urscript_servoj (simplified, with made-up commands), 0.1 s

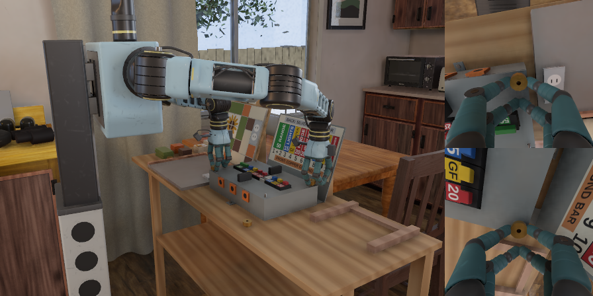R joints 85 25 -106 64 -86 71 -164, 571 -164 79, 0 0 -100, 92 40 0, 18, tips 19 -17 130, 19 17 130, -19 6 126, -19 -4 126. L joints 57 44 -79 119 -117 90 161, 371 120 78, 0 0 -100, 3 100 0, 18, tips 19 17 130, 19 -17 131, -19 -4 126, -19 6 126. Torso joints 744. Base. Camera -146 -1078 497, 39 88 -26, 91 -41 -2
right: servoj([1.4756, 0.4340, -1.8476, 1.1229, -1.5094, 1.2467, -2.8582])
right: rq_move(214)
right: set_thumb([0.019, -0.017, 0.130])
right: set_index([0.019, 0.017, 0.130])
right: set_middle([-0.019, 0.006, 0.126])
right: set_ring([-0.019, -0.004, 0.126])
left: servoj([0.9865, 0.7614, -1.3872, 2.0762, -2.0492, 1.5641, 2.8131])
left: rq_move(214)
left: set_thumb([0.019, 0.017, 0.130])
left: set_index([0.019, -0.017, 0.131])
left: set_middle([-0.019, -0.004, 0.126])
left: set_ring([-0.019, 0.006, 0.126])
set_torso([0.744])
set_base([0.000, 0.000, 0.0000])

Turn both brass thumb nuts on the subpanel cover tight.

right: servoj([1.4803, 0.4466, -1.8500, 1.1448, -1.5108, 1.2462, -2.6749])
right: rq_move(248)
right: set_thumb([0.019, 0.012, 0.113])
right: set_index([0.019, -0.023, 0.102])
right: set_middle([-0.019, -0.022, 0.105])
right: set_ring([-0.019, 0.022, 0.104])
left: servoj([1.0052, 0.7529, -1.4068, 2.0729, -2.0403, 1.5573, 2.6505])
left: rq_move(249)
left: set_thumb([0.019, -0.011, 0.114])
left: set_index([0.019, 0.025, 0.101])
left: set_middle([-0.019, 0.022, 0.105])
left: set_ring([-0.019, -0.022, 0.105])
set_base([0.000, 0.000, 0.0006])
